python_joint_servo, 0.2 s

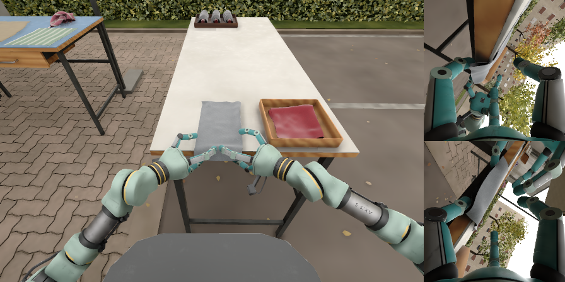R joints 32 45 -51 121 -160 29 -161, 527 -69 849, 67 72 -21, 14 15 98, 91, tips 0 -54 147, 47 26 147, -47 27 147. L joints 17 25 -30 122 -161 49 49, 529 31 839, 72 -67 -21, 67 56 49, 77, tips 0 47 147, 40 -23 147, -40 -23 147. Torso joints 261. Base. Head 0 45. Camera 106 0 1299, 71 0 -71, 0 -100 0
right.servo_j([0.560, 0.791, -0.893, 2.110, -2.792, 0.509, -2.817])
right.gripper.move(0.091)
right.move_thumb(0.000, -0.054, 0.147)
right.move_index(0.047, 0.026, 0.147)
right.move_middle(-0.047, 0.027, 0.147)
left.servo_j([0.304, 0.428, -0.529, 2.123, -2.807, 0.857, 0.863])
left.gripper.move(0.077)
left.move_thumb(0.000, 0.047, 0.147)
left.move_index(0.040, -0.023, 0.147)
left.move_middle(-0.040, -0.023, 0.147)
torso.move(0.261)
base.move(0.000, 0.000, 0.000)
head.move(0.002, 0.784)

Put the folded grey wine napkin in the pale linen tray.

right.servo_j([0.564, 0.795, -0.886, 2.132, -2.798, 0.532, -2.813])
right.gripper.move(0.092)
right.move_index(0.047, 0.027, 0.147)
left.servo_j([0.307, 0.430, -0.523, 2.147, -2.820, 0.884, 0.870])
left.move_thumb(0.000, 0.046, 0.147)
left.move_middle(-0.040, -0.023, 0.146)
head.move(0.003, 0.784)
